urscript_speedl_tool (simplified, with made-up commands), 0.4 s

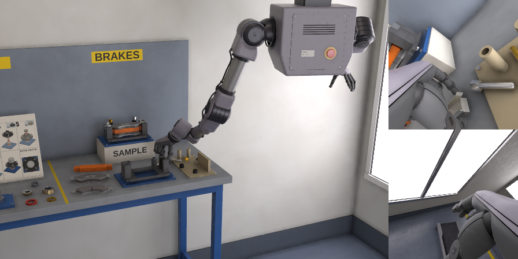R 787 605 2624, 0 100 3, 87 1 -49, 96, tips 15 -12 123, 26 105 124, 5 106 125, -16 106 122, -40 102 103. L -142 907 2313, -21 97 -12, 61 3 -79, 26, tips 15 -18 124, 23 -75 126, 5 -44 74, -11 -40 66, -27 -38 59. Base. Camera 1783, 0 31 95, 100 -1 0

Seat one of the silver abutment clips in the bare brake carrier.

right: speedl(in_tool([0.000, 0.000, 0.000, 0.00, 0.00, 0.00]), a=5)
right: rq_move(0)
right: set_thumb([0.000, 0.000, 0.000])
right: set_index([0.000, 0.000, 0.000])
right: set_middle([0.000, 0.000, 0.000])
right: set_ring([0.000, 0.000, 0.000])
right: set_little([0.000, 0.000, 0.000])
left: speedl(in_tool([0.021, 0.005, -0.017, 0.09, -0.46, 0.00]), a=5)
left: rq_move(201)
left: set_thumb([0.001, -0.012, 0.000])
left: set_index([0.000, 0.013, 0.000])
left: set_middle([0.000, 0.000, 0.000])
left: set_ring([0.000, 0.000, 0.000])
left: set_little([0.000, 0.000, 0.000])
set_base([0.000, 0.000, 0.000])
